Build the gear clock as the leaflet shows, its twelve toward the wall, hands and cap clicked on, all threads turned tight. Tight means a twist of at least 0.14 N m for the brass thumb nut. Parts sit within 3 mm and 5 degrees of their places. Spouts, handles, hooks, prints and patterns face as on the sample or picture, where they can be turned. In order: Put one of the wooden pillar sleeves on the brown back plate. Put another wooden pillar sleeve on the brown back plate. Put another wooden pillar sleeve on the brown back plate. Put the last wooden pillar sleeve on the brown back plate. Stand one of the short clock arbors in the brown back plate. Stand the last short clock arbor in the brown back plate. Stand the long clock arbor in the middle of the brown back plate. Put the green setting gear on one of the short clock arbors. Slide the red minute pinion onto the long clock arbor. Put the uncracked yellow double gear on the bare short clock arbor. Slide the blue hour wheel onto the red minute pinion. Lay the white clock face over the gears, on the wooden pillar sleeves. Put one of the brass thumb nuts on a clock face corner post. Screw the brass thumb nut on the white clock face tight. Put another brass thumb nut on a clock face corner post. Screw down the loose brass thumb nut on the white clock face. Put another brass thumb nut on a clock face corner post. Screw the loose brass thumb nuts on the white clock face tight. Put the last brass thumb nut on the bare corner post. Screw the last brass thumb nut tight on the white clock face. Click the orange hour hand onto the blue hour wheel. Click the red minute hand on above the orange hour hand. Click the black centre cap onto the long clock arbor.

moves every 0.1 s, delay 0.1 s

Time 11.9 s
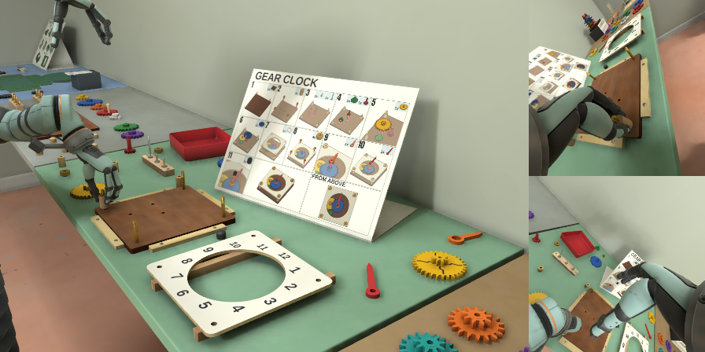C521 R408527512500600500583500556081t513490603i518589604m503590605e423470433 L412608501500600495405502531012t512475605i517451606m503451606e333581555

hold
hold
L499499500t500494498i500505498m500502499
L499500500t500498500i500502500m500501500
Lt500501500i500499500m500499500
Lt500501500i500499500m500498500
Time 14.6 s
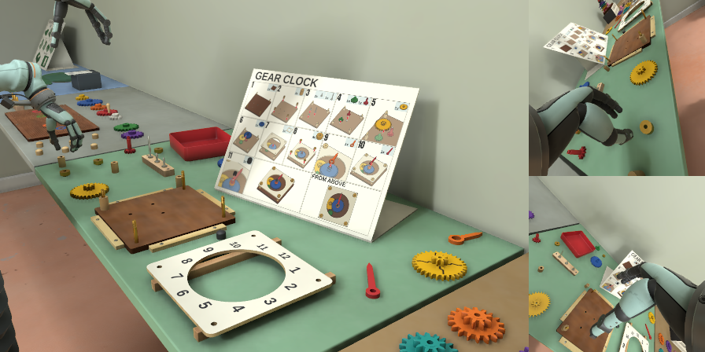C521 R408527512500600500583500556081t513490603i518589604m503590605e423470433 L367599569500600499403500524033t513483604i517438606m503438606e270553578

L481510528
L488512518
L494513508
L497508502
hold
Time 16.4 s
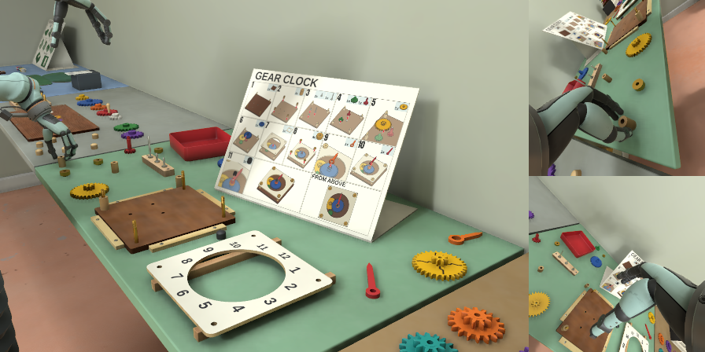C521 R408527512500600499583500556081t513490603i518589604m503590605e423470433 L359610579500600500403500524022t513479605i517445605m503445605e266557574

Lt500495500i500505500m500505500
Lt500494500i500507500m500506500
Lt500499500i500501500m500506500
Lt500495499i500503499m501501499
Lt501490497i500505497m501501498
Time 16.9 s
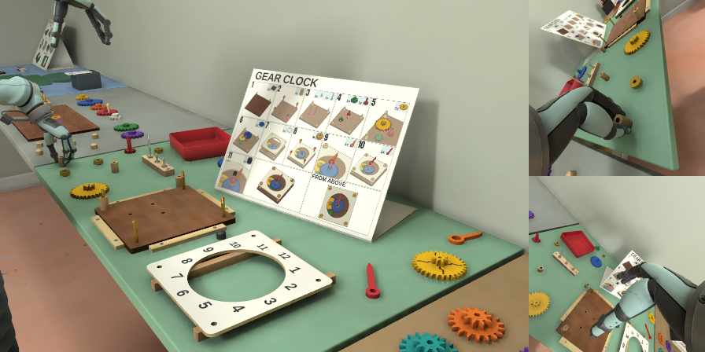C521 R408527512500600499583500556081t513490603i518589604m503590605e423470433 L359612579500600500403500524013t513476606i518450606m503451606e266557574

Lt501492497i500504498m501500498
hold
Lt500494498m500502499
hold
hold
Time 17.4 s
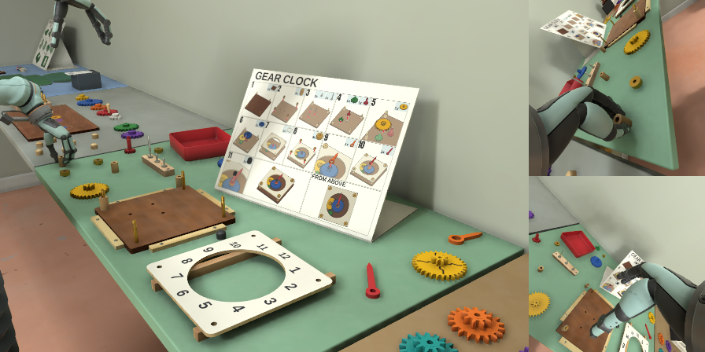C521 R408527512500600499583500556081t513490603i518589604m503590605e423470433 L359612579500600500403500524012t513474604i518449605m504450605e266557574

R499499499 Lt501494499
R496502501501501503500
R491507505502502509500e502505506
R485513511503504515500e502505509 Lt501493498
R479517516505506521500e504509513 Li499505499
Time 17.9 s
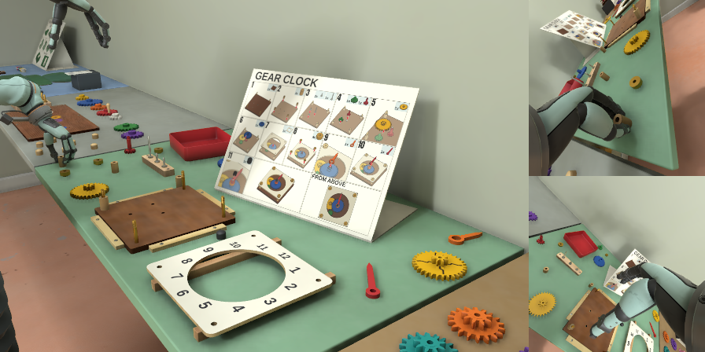C521 R405530514490600501584507554081t513490603i518589604m503590605e423471436 L359612579500600500403500524012t513474605i518449605m504450605e266557574

R472519521506509527500e505513517 Lm500503499
R465520525507514534500e506516518
R460518530507519541500e507520520
R458514536506525547500e506523524
R459508542504531552500e505526526 Lt501492498
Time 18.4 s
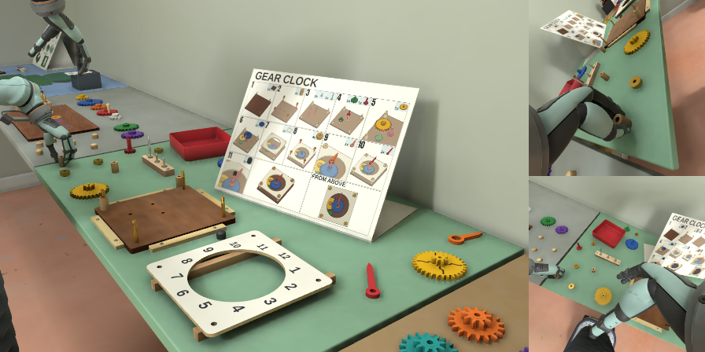C521 R384540529436574520576556535081t513490603i518589604m503590605e425480447 L359612579500600500403500524012t513474604i517449606m503450605e266557574

R462500546502535556500e504528525
R469495547499539558500e501529526
R478492548495541558500e498528526
R488493548492542558500e496528525
R500498547489544558500e494529526
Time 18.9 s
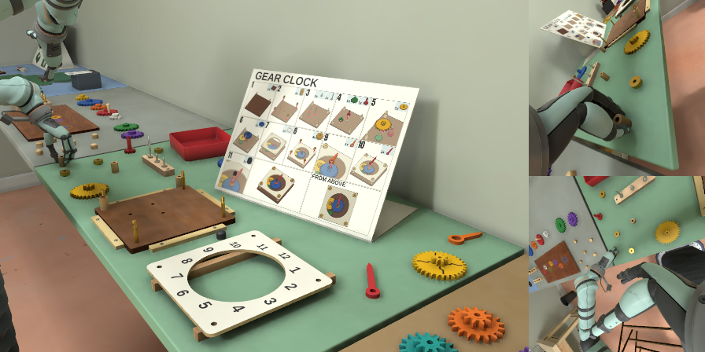C521 R366537558433497574495600499081t513490603i518589604m503590605e424495462 L359612579500600500403500524012t513474604i517449606m503450605e266557574

R511504545487546558500
R521506542488547559500
R531504538490548562500e494542519
R542505530492549565500e497554514
R551515518490550565500e497557508
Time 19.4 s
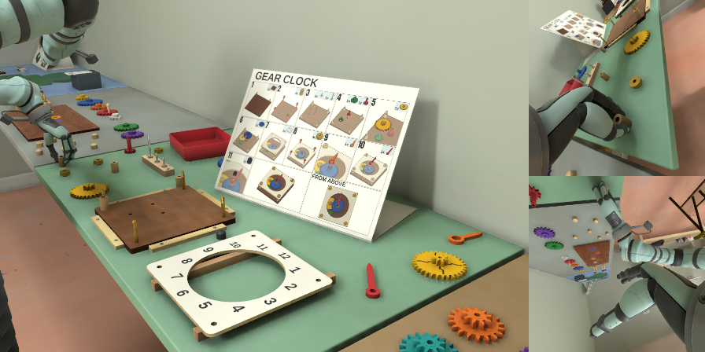C521 R380539583528496596412538527081t513490603i518589604m503590605e420515473 L359612579500600500403500524012t513474604i517449606m503450605e266557574

R552530504486548563500e494556505
R543546491482543560500e492553502
R530554482480538555500e490547501
R517556476479532548500e489541499
R506551473479525542500e488535498
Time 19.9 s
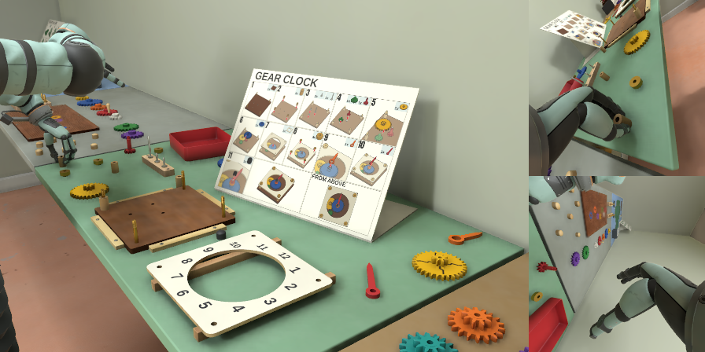C521 R403565580548578540460479589081t513490603i518589604m503590605e416542473 L359612579500600500403500524012t513474604i517449606m503450605e266557574

R497542474481519536500e489528498
R493533477484514529500e490522499
R493523482488509521500e492516499
R494513488492506513500e494509500
R496505493496503506500
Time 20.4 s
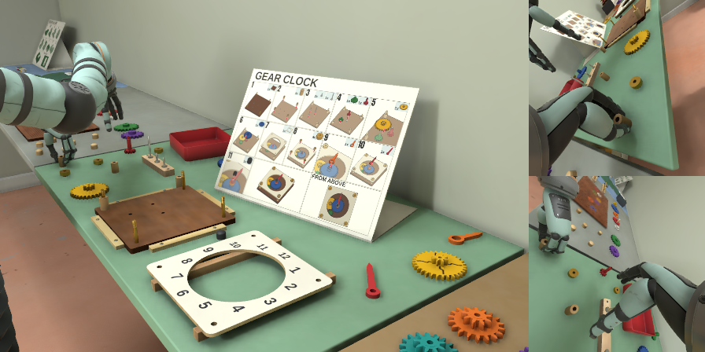C521 R400585568503600502496498600081t513490603i518589604m503590605e412553472 L359612579500600500403500524012t513474604i517449606m503450605e266557574

hold
hold
hold
Lt502493498i500506498
hold
R500497498
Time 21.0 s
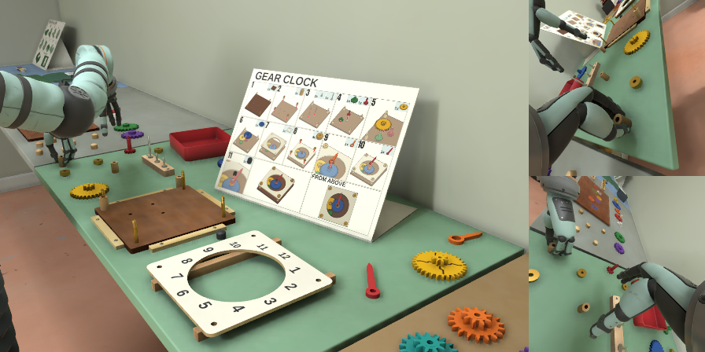C521 R399586567500600500497500600081t513490603i518589604m503590605e412553472 L359612579500600500403500524012t513474604i518449606m503450605e266557574

R500496497
hold
hold
R499512499t500501500i500499500m500499500
R499527499t500506501i500494501m500493500
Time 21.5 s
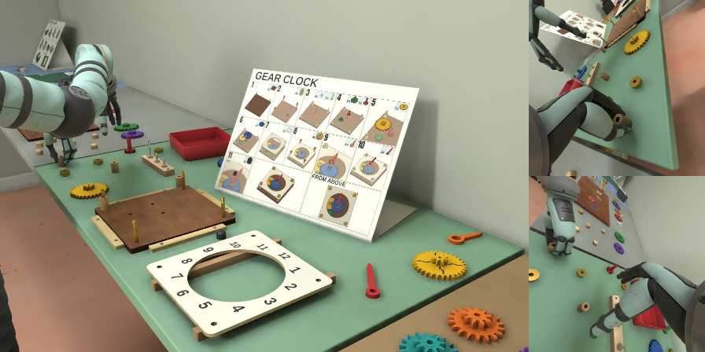C521 R399586567500600500497500600081t513490603i518589604m503590605e412554471 L359612579500600500403500524012t514474604i518450606m503451605e266557574

R499533499501500501500t500511501i500489501m500488500
R499534498t500515501i500486501m500488500e494510498
R500528498t500513500i500488500m500488500e498503500
R500519498t500512500i500489500m500488500e498501501
R500509498t500512500i500489500m500488500
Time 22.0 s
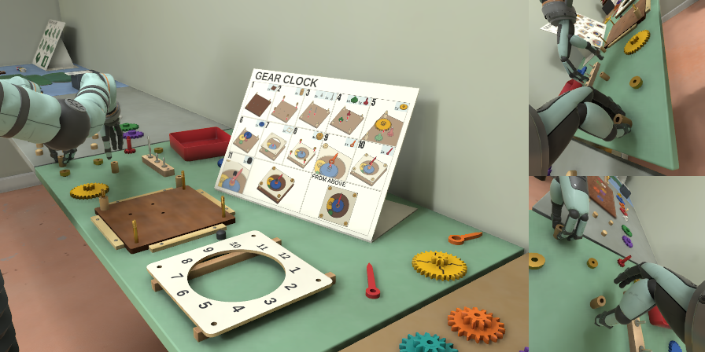C521 R399604567500600500497500600054t513506605i518572606m503574605e410559470 L359612579500600500403500524012t514474604i518450606m503451605e266557574

R499501499t500506500i500495500m500490500
Rt500504500i500495500m500495500
Rt500500499i500499500m500499500
Rt500503499i500496499m500499499
R500499498t500501500i500496500m500497500
R500504498t500504500i500495500m500495500
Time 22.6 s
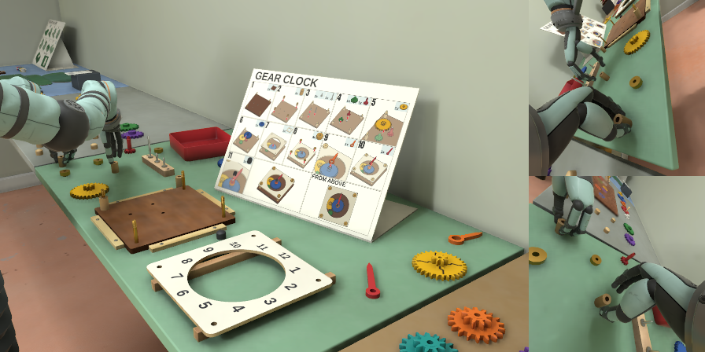C521 R399606567499600500497500600035t513515604i518562605m504563605e409559470 L359612579500600500403500524012t514474604i518450606m503451605e266557574

R501508499i500496500e498498503
R500510499t500504500i500495500m500495500e499497504
R500510499t500504500i500495500m500495500e498498503
R500506499i500495500m500495500
Rt500503500i500495500m500495500
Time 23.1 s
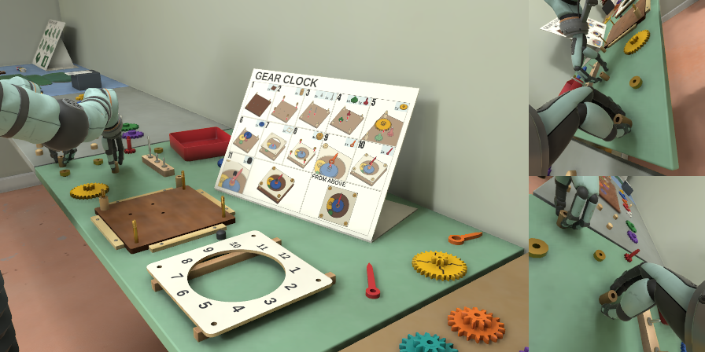C521 R399611567500600500497500600023t513520604i518555605m504555605e409559471 L359612579500600500403500524012t514474604i518450606m503451605e266557574

Rt500503500i500495500m500495500
R499498498t500504500i500495500m500495500
Rt500504500i500494500m500495500 Lt500492498
Rt500499500i500499500m500495500
Rm500495500
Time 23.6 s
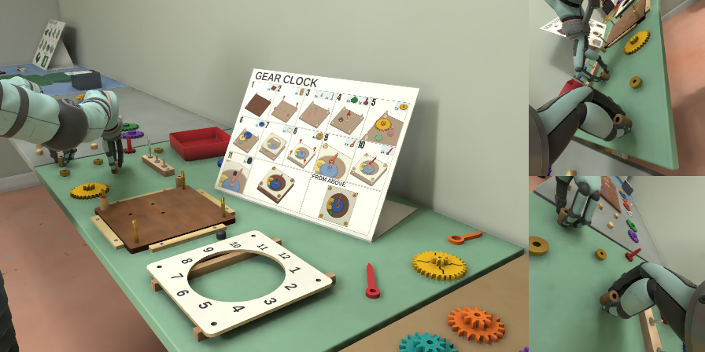C521 R399611567499600500497500600013t513523605i518550606m504548605e409559471 L359612579500600500403500524012t513474604i518450606m503451605e266557574

Ri500500499m500495500
Rt500505499i500495498m500500499
Rt500509499i500493498m500500499
Rt500507499i500495499m500501499
hold
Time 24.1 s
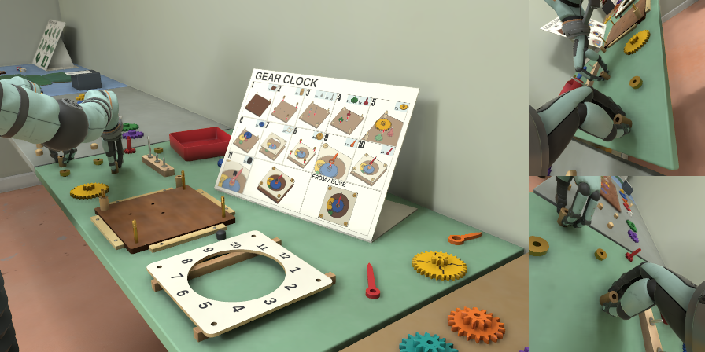C521 R399612567499600500497500600011t512523604i518548605m504545605e409559471 L359612579500600500403500524012t513474604i518450606m503451605e266557574

Ri499495499
Rt502505499
R500497497i499494498m500499499
R504491488t502506499
R508485476500501500500m500499500
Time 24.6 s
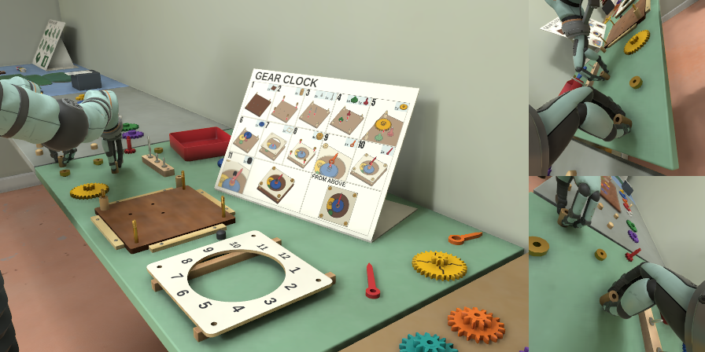C521 R399611566500600500497500600011t512523605i518548606m503545604e411559468 L359612579500600500403500524012t513474604i518450606m503451605e266557574

R512485464500504500500
R515488454500508500500t501508498i500494498
R517490450500509500500
R517491450499508500500
R517491450499507500500t502507498
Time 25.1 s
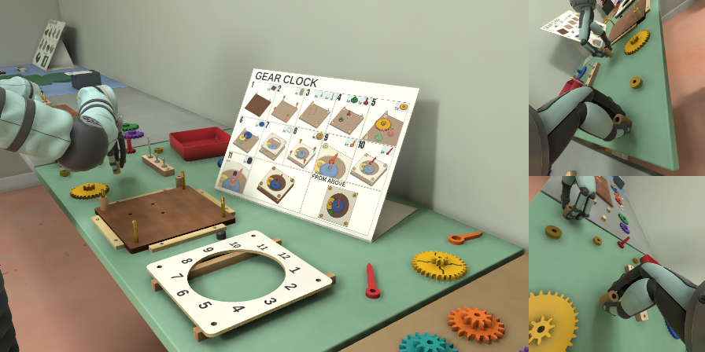C521 R408605544500600501509499600011t512523604i518548606m503545605e426564446 L359612579500600500403500524012t513474604i518450606m503451605e266557574

R517491449499507501500
R517492449499507501500
R517492449499507500500
R517492450500507500500
R517492450500507500500
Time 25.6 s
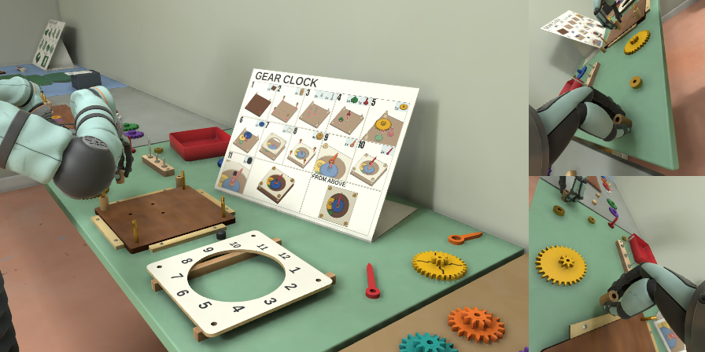C521 R418600517500600501522499598011t512523604i518548606m503545605e434563420 L359612579500600500403500524012t513474604i518450606m503451605e266557574

R518491449499507500500
R518492449499507501500
R517492450499507501500
R517492450499508500500
R517492450500509500500
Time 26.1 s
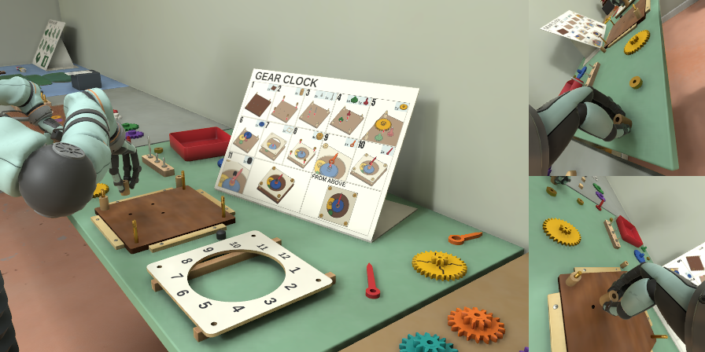C521 R428597493500600501534499594011t512523604i518548606m503545605e435557397 L359612579500600500403500524012t513474604i518450606m503451605e266557574

R517492451500509500500
R515494456499507500500
R513497462499505500500
R510501472
R506504482
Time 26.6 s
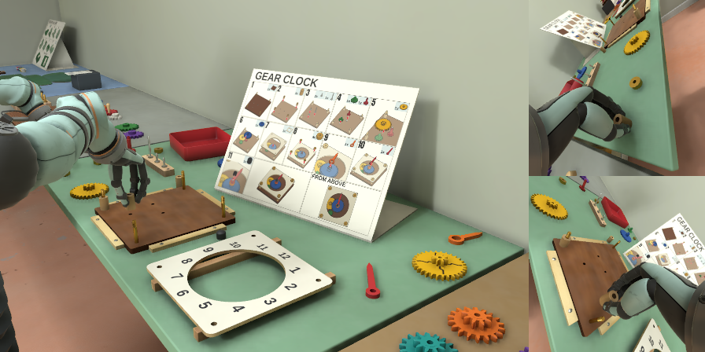C521 R437594468500600501547499588011t512523604i518548606m503545605e429543373 L359612579500600500403500524012t513474604i518450606m503451605e266557574

R502503491
hold
R500499499t503507499i499493498m500499499
R500499499500501500500
Lt502493499m500501500
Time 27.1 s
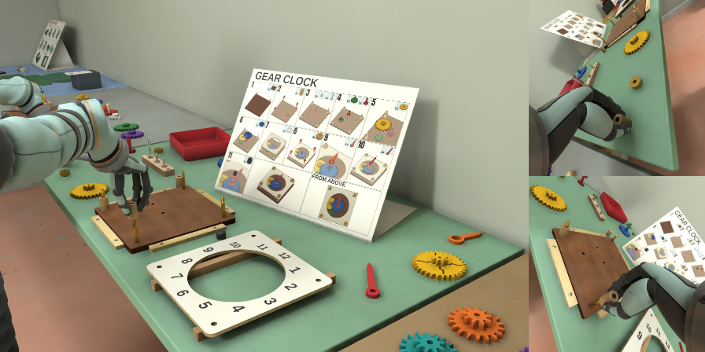C521 R439596463500600500547500588011t513523604i518548606m503545605e427540369 L359612579500600500403500524012t513474604i518450606m503451605e266557574

R499498500
hold
R500500500503500503500
R500502500505500505500
R500502500504500503500
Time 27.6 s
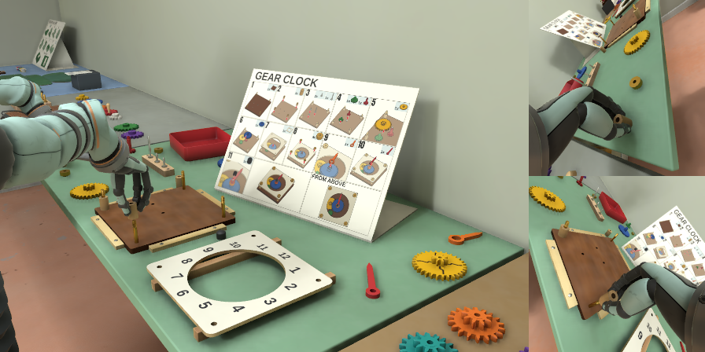C521 R439596463497600503548499588011t514523605i518548606m503545604e426540368 L359612579500600500403500524012t514474605i518450606m503450606e266557574

R500502500
R499505500
R499509499
R499512499
R499515499
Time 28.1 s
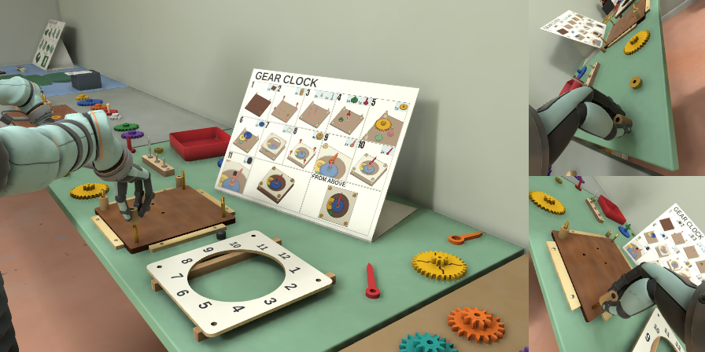C521 R439600464495600505548498588011t514523605i518548606m503545604e425543368 L359612579500600500403500524012t514474605i518450606m503450606e266557574

R499515499
R499513499
R499510500
R500507500
R500503499 Lt500492498m500502499
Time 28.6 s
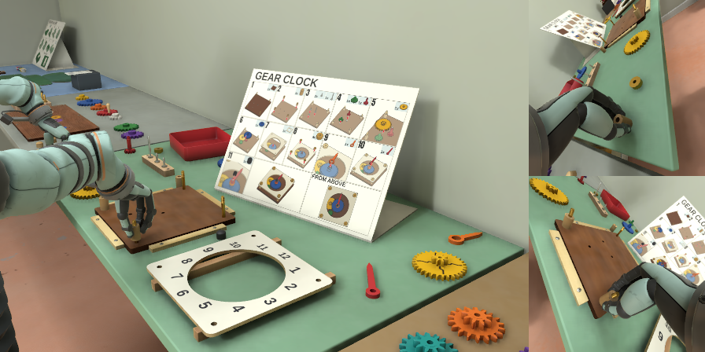C521 R439608464495600505548498588011t514523605i518548606m503545604e424548369 L359612579500600500403500524012t514474605i518450606m503450606e266557574

R499500499
hold
Rt500507498
hold
hold
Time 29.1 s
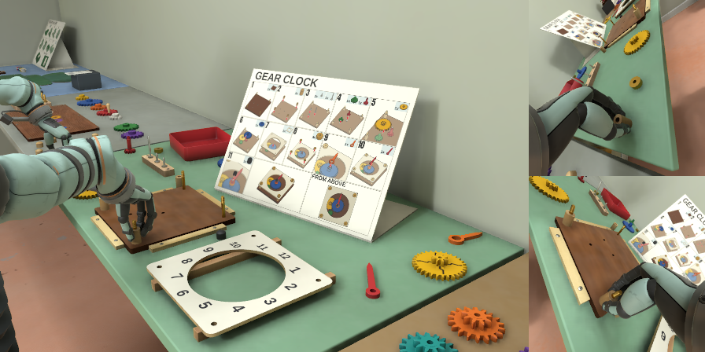C521 R439608464495600505548498588011t513523605i518548606m503545604e424548369 L359612579500600500403500524012t513474605i518450606m503450605e266557574

R499499500
hold
R499499500
hold
hold
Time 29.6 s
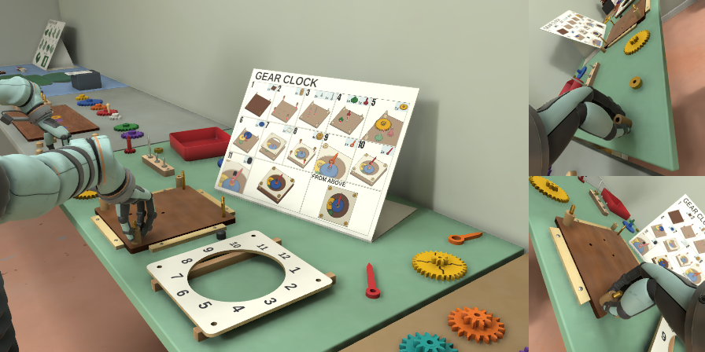C521 R439609464495600505548498588011t512523604i518548606m503545604e424549369 L359612579500600500403500524012t513474605i518450606m503450605e266557574

Rt502505499i500495498 L508492494
Rt501502500i500498499 L518485488
Rt500499500i500501500m500501500 L529485482
Rt500499500i500501500m500502500 L538488477
Rt500498500i500502500m500503500 L541489474
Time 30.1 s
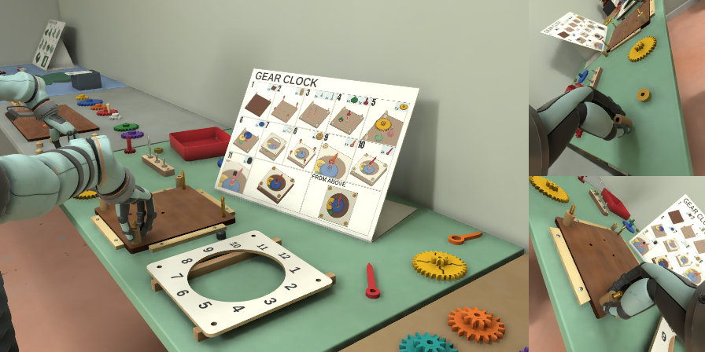C521 R439609464495600505548498588013t512522605i518549606m503545604e424549369 L369607573500600500403500524012t513474605i518450606m503450605e277560577

R500496499t500498500i500503500m500503500 L541490473e543518501
R499483499t500495500i500507500m500508501 L542491474
R500469499t500492500i500512500m500513501 L542491474
R507461494500497500500t501495500m500512501 L541491474
R513459489499492499500t501499500 L541491474
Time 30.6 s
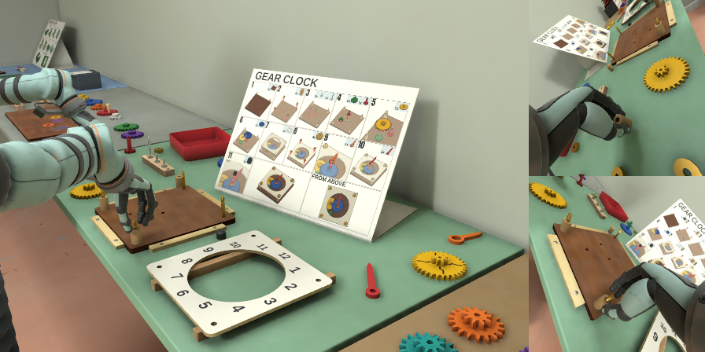C521 R440600463495600505547498588030t512515605i518558606m503556605e426539367 L394603560500600500403500524012t513474605i518450606m503450605e302567577

R518462485498487498500t500502500i500502499 L541491474
R522467483498484498500t500502500 L541491474
R522473484498483497500 L541491475e545503483
R519478486498483497500 L541491475
R515485488499489498500 L541491475
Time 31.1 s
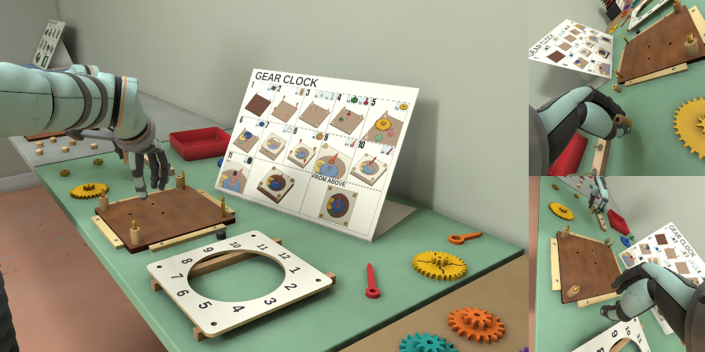C521 R452582455499600501522499598033t513516605i518562605m503561605e424522365 L418598546499600500403499524012t513474605i518450606m503450605e329568570

R511491491499495499500 L541492475
R505495495 L540492475
L539492476
L534494479
L529497482t502492498
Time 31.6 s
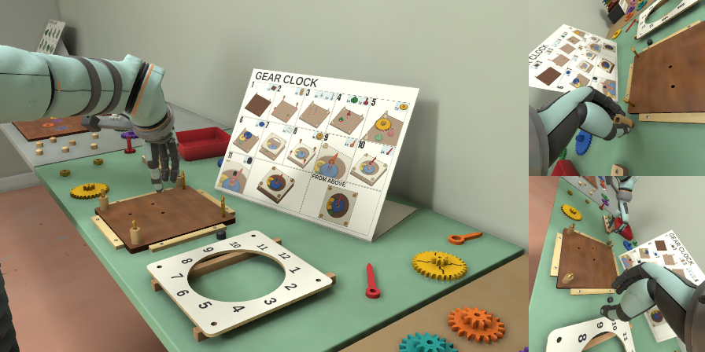C521 R456579452500600500515500599033t513516605i518562605m503561605e424520364 L442595533499600500403499524012t513474605i518450606m503450605e351562558

L521501487
L513503492
L505502497
hold
hold
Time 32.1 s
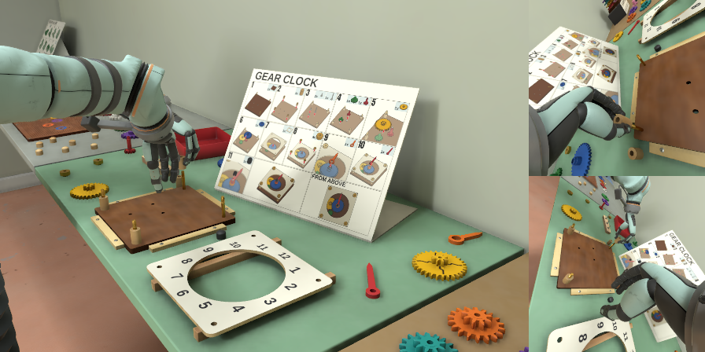C521 R456579452500600500515500599033t513516605i518562605m503561605e424520364 L451596527500600500403500524012t513474605i518450606m503450605e357560552

hold
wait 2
L498499501
L498499502
hold
L498498501
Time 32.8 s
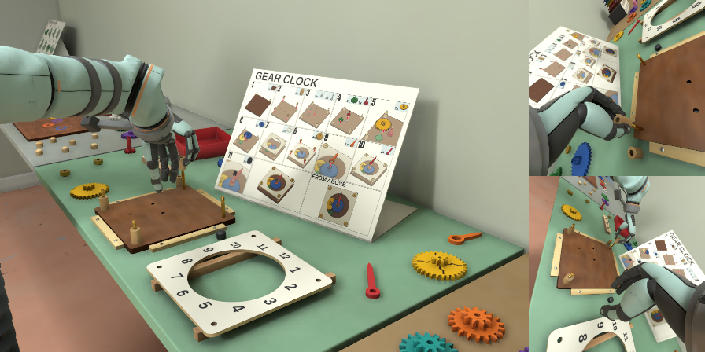C521 R456579452500600500515500599033t513516605i518562605m503561605e424520364 L450596528500600500403500524012t513474605i518450606m503450605e357560552

hold
hold
L501502501498500502500
L503505501497500504500
L501503500
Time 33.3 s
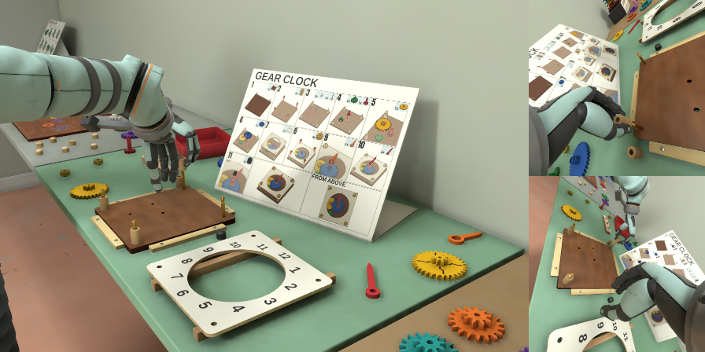C521 R456579452500600500515500599033t513516605i518562605m503561605e424520364 L451598528497600498403498524012t513474605i518450606m503450605e359559551

L499502500499500500500
L498505500
L498510500
L498516500
L498522500500500501500
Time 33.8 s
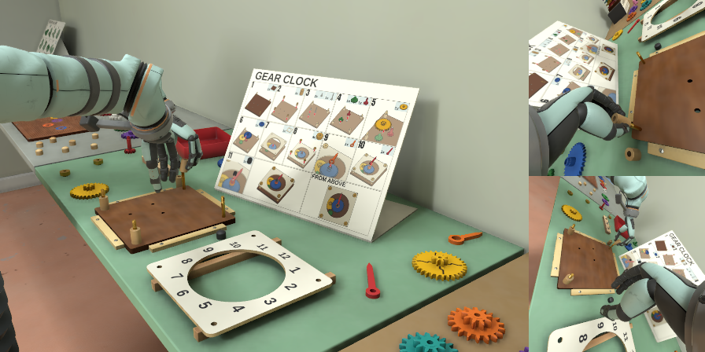C521 R456579452500600500515500599033t513516605i518562605m503561605e424520364 L451599528497600497403498524011t513473604i518450606m503449606e359560550

L499519501t499492498
L499514501
R498498501 L499510501
L499507502
L499504502
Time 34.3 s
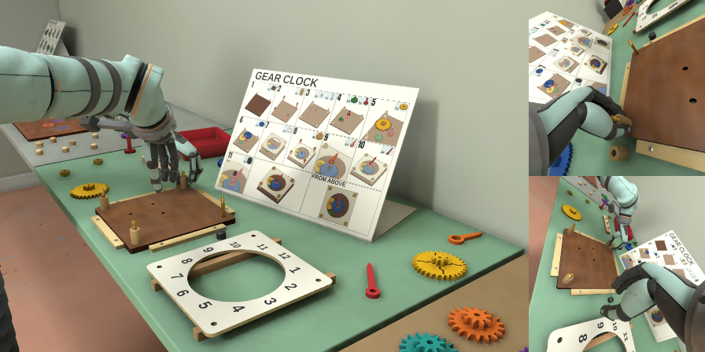C521 R456579452500600500515500599033t513516605i518562605m503561605e424520364 L451609528496600497403497524012t514475605i518451605m503451605e358563548

L499501501
hold
Lt498491497i500503499m500499500
Lt498493498
L499500501t500498500i500501500m500500501
Lt500501500i500499500m500500501
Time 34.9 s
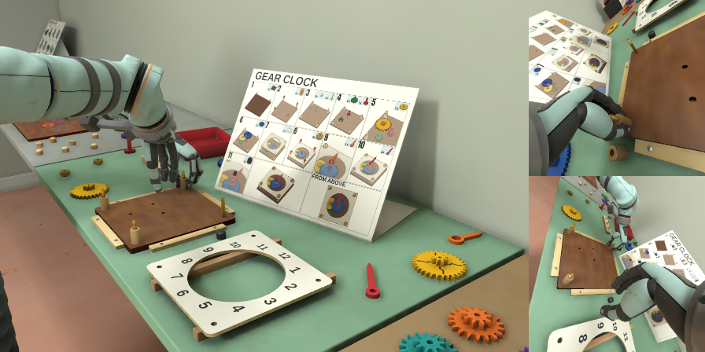C521 R456579452500600500515500599033t513516605i518562605m503561605e424521364 L451610528496600497403497524012t513475605i518450605m503451605e358563547

L499500501t500501500m500499500
L499500501t500501500i500498500m500498499
Lt500502500i500497500m500497499
L498497500t500505500i500493500m500493500
L498488500t499508499i499491500m500491501
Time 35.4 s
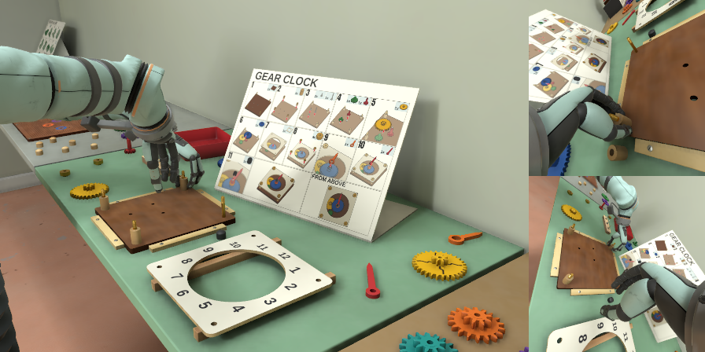C521 R456579452500600500515500599033t513516605i518562605m503561605e424520364 L451610528496600497403497524018t514478605i518448605m503449604e358563547

L499479500t499504499
L499476500t499501499
L498476500m500498500
L498479501
L498485501
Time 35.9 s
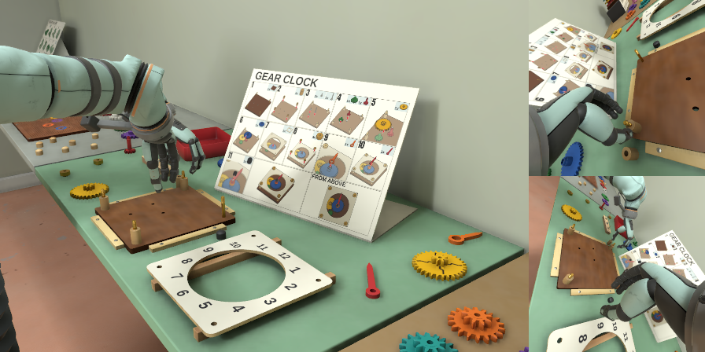C521 R456579452500600500515500599033t513516605i518562605m503561605e424520364 L451599528496600497403497524030t513482604i517440605m503440605e359560550

L498492500
L499496500
hold
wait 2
Lt500502501i500496501m500503498
Lt500511502i499486502m501514489
